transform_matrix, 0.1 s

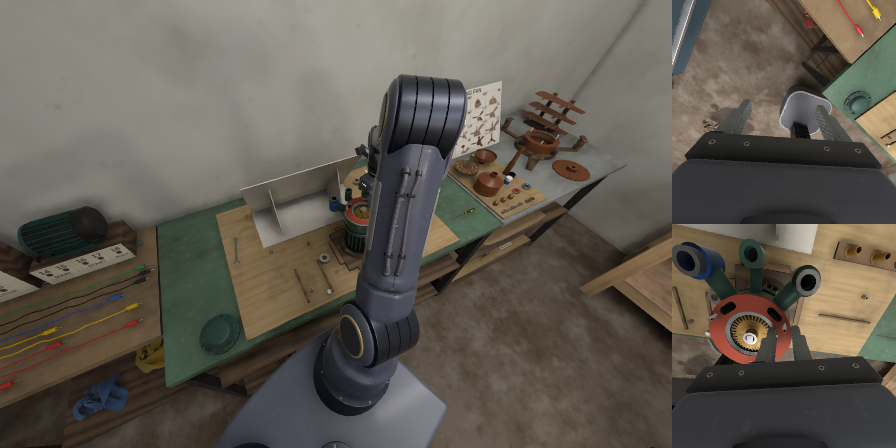R 315 -537 214, 0 -1 -100, -10 -99 1, 21. L 436 400 324, 0 -1 -100, 26 -96 1, 92. Base. Head -46 52. Camera 25 -55 793, 43 -45 -78, -72 -69 0
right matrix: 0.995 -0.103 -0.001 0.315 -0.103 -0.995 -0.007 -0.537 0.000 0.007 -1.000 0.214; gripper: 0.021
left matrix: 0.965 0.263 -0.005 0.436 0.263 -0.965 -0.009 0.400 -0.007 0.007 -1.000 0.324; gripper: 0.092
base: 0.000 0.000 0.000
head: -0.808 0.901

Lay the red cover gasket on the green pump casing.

right matrix: 0.995 -0.103 -0.008 0.315 -0.103 -0.995 -0.013 -0.537 -0.007 0.013 -1.000 0.214; gripper: 0.036
